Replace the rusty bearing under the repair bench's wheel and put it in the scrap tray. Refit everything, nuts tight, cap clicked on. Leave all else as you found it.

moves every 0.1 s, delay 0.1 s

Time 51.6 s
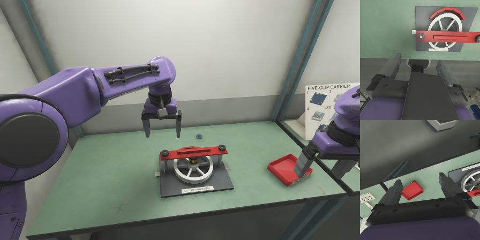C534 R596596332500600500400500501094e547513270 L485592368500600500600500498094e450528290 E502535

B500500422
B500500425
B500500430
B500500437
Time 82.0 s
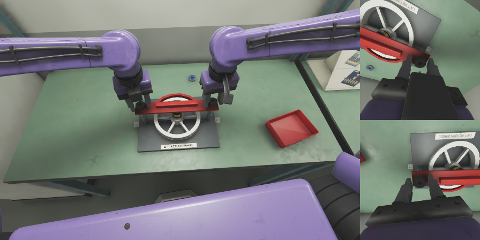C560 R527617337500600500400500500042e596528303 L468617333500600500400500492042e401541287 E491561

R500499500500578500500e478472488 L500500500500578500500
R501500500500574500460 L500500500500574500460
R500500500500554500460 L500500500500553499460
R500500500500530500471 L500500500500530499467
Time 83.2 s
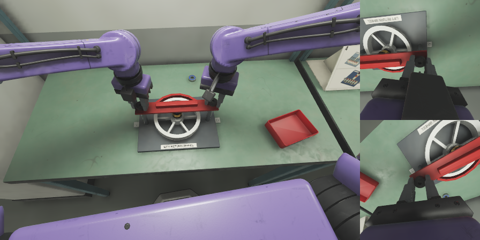C560 R528617337501600500400501505029e596527302 L468617333500600500400500497029e401541287 E491561

R500500500500421500500e518530510 L501500499500421499500
R499500500500421500500 L501500499500421500500
R499500500500421500500e514528508 L501500499500421500500e519471492
R499500500500421500500 L501500499500421500500
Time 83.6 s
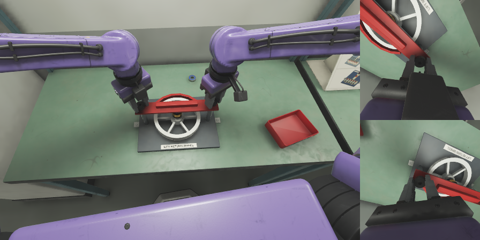C560 R528617337500600500434500425029e601536305 L468617333500600500440500420029e406532285 E491561

R499500500500421500500 L501500500500421500500
R499500500500421500500e509523506 L501500500500421500500e527471490
R499500500500421500500 L501500500500422500500
R499500500500421500500e507523505 L501500500500422500500e531474489
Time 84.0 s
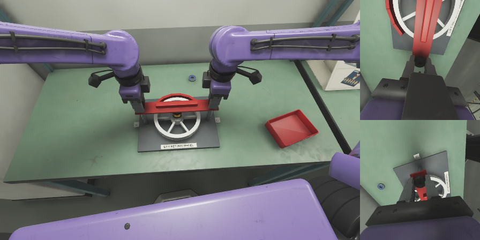C560 R528617337500600500518500402029e604544308 L467617333500600500525500403029e414522282 E491561

R499500499500421500500 L501500500500422500500
R499500499500421500500 L501500500500421500500
R499500499500421500500e504520504 L501500500500421500500e539479487
R499499499500421500500 L501499500500421500500
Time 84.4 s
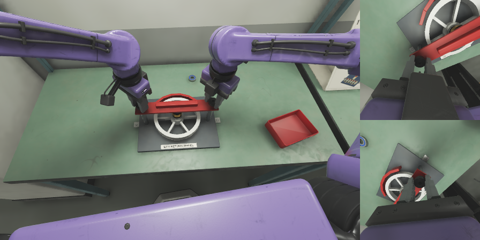C560 R528617337500600500588500453029e606550309 L468617333500600500591499459029e426514277 E491561

R499498499500421500500 L501498500500421501500
R500497499500421500500e503517503 L501497500500421500500e541487486
R500497499500422500500 L500496501500422500500
R500497499500426500500 L500496501501426500500
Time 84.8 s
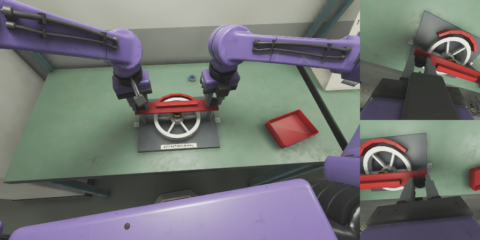C560 R528616337500600500596500529029e606554309 L468616333500600500593500536029e437510274 E491561

R500497500500446500500 L500497500500447500500
L500498500500470500500
L500499500500489500500
hold
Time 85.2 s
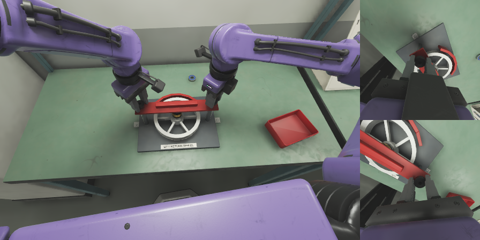C560 R528615337500600500564500577029e607558310 L468615333500600500558500582029e447508271 E491561

hold
hold
R500491499e500500500 L500490500
R502482499 L497482499500501500500
R512483499 L488483497500503500500
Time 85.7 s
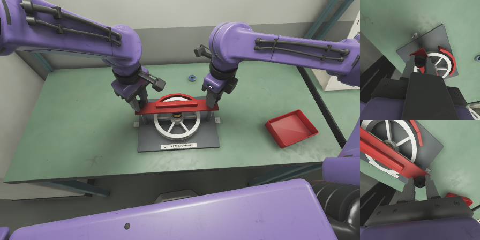C560 R528613337500600500564500577029e607558310 L468613333500600500558500582029e447507269 E491561

R524491498500502500500 L477492495500506500500
R537507497500503500500 L463507493500510500500
R547521497500504500500 L454521492500515500500e467502504
R552537497499505499500 L448537490500519500500e463508511
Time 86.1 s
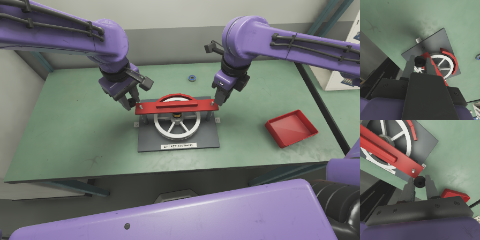C560 R538613337499600501566500575029e615560303 L458613331500600500565500576029e439506268 E491561

R553548497499506499500 L448548490500522500500e463514518
R546556497500507499500 L455556491500523501500e469520525
R537559497500507500500 L464559493500522501500e476524530
R526557498500505500500 L475557495500519501500e486525531
